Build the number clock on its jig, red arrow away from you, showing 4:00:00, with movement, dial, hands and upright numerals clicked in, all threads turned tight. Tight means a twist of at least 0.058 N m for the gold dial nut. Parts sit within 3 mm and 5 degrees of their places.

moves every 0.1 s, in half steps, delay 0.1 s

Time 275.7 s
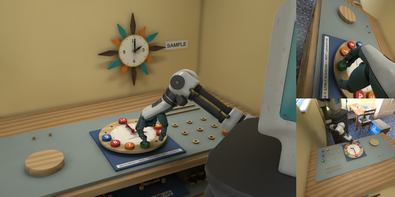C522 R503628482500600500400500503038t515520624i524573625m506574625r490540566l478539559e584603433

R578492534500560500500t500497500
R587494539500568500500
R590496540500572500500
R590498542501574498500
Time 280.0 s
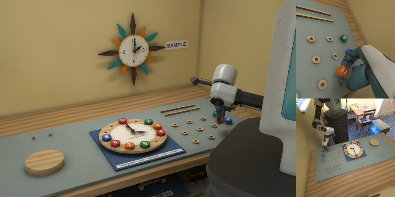C522 R564626517500600500530500595027t515527624i524568625m506569625r490541557l479540552e625591448

R383498502500466500500
R385498503500466500500
R385498503500466500500r500501499l500501499
R383498502500466500500
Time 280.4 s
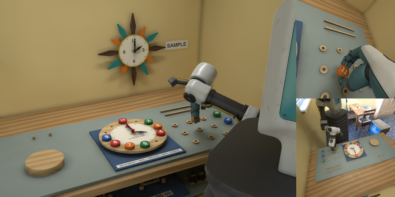C522 R541626518501600500508500600027t515527624i524568625m506569625r490541557l478541552e600600443

R385498501499466502500
R384498500501466502500
R385496501501466502500
R387496501502466501500
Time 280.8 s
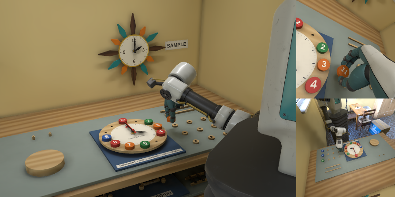C522 R518626518500600499485501599027t515527624i524568625m506569625r490542556l478542551e579600440

R387496501500466500500
R387498501500466500500
R387496501499466502500
R385496501501466502500
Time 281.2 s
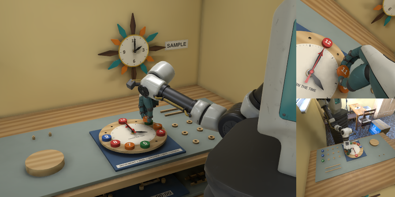C522 R496626519501600499462501592027t515527624i524568625m506569625r490542556l478542551e562595441

R387496501501466502500
R390496500501468502500
R401496499499470502500
R417498499499474502500
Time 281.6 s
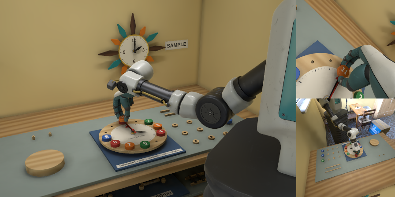C522 R473626520501600500442501581027t515527624i524568625m506569625r490542556l478542551e547584445

R450498500
hold
R501498498502500501500
hold
